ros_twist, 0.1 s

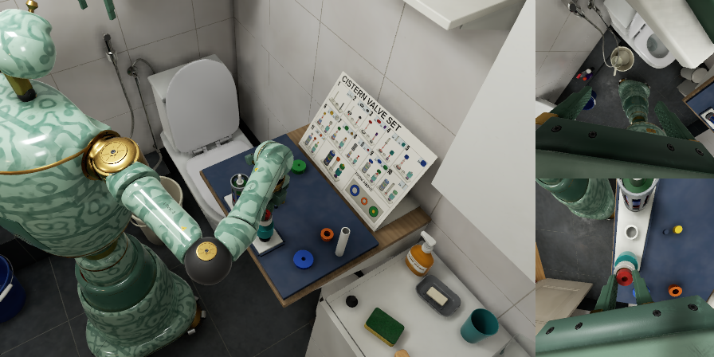R 224 -514 161, -9 5 -100, 98 -17 -9, 26. L 478 246 392, 0 0 -100, 0 -100 0, 110. Base. Camera -319 -826 1115, 53 30 -79, 50 -87 1

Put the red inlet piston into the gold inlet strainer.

right_twist: {linear: {x: -0.010, y: 0.006, z: -0.017}, angular: {x: -0.15, y: -0.23, z: 0.00}}
right_gripper: {position: 0.020}
left_twist: {linear: {x: 0.000, y: 0.000, z: 0.000}, angular: {x: 0.00, y: 0.00, z: 0.00}}
left_gripper: {position: 0.110}
cmd_vel: {linear: {x: 0.000, y: 0.000}, angular: {z: 0.00}}
